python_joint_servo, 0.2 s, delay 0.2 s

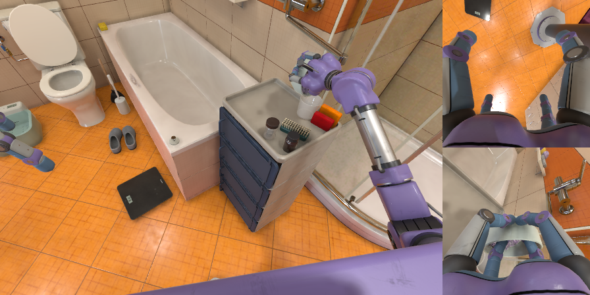R joints 16 34 101 50 -51 89, 779 -415 1092, 94 11 -32, 19 -95 25, 7, tips 0 -15 174, 11 -1 173, -2 12 173, -12 0 172. L joints 24 117 134 -90 109 -87, 329 363 1238, 0 0 -100, 0 -100 0, 195, tips 0 110 179, 110 0 179, 0 -110 179, -110 0 179. Camera 95 -11 1523, 62 -9 -78, -14 -99 0
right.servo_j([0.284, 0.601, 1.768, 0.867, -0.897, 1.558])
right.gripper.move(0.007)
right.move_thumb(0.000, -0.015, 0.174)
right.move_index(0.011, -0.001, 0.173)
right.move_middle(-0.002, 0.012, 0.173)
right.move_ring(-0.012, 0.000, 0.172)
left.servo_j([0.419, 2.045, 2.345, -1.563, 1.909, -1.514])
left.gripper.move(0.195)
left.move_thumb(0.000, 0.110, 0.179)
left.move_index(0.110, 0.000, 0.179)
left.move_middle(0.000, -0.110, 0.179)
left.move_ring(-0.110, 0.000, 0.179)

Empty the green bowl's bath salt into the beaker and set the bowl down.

right.servo_j([0.223, 0.642, 1.792, 0.834, -0.749, 1.555])
right.gripper.move(0.000)
right.move_thumb(-0.003, 0.004, 0.161)
right.move_index(-0.015, 0.006, 0.152)
right.move_middle(0.011, -0.018, 0.148)
right.move_ring(0.018, -0.004, 0.147)
left.servo_j([0.423, 2.037, 2.346, -1.572, 1.919, -1.515])
